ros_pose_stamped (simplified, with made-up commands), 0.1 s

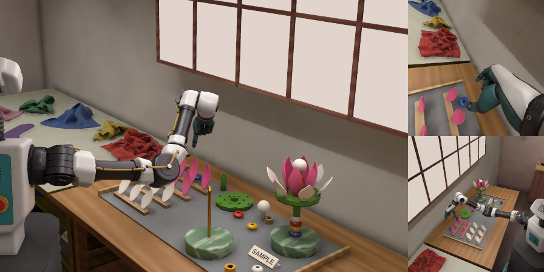R 541 -608 170, 11 20 -97, 98 -17 7, 39, tips 15 10 124, 15 84 125, 6 43 74, -10 40 66, -22 39 59. Base. Camera -1538 -480 915, 94 -7 -33, -7 -100 1
pose: {position: {x: 0.5407, y: -0.6081, z: 0.1702}, orientation: {x: -0.758, y: -0.642, z: -0.107, w: 0.044}}
gripper: {position: 0.0387}
thumb: {thumb_x: 0.0147, thumb_y: 0.0098, thumb_z: 0.1245}
index: {index_x: 0.0152, index_y: 0.0836, index_z: 0.1253}
middle: {middle_x: 0.0061, middle_y: 0.0434, middle_z: 0.0744}
ring: {ring_x: -0.0101, ring_y: 0.0402, ring_z: 0.0662}
little: {little_x: -0.0218, little_y: 0.0390, little_z: 0.0594}
base: {forward: 0.0000, left: 0.0000, turn_left: 0.000}

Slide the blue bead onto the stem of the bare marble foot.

pose: {position: {x: 0.5561, y: -0.6257, z: 0.1203}, orientation: {x: -0.752, y: -0.642, z: -0.131, w: 0.065}}
gripper: {position: 0.0389}
thumb: {thumb_x: 0.0147, thumb_y: 0.0097, thumb_z: 0.1244}
index: {index_x: 0.0152, index_y: 0.0838, index_z: 0.1253}
middle: {middle_x: 0.0061, middle_y: 0.0435, middle_z: 0.0740}
ring: {ring_x: -0.0102, ring_y: 0.0398, ring_z: 0.0657}
little: {little_x: -0.0215, little_y: 0.0390, little_z: 0.0594}
base: {forward: 0.0001, left: 0.0000, turn_left: 0.000}
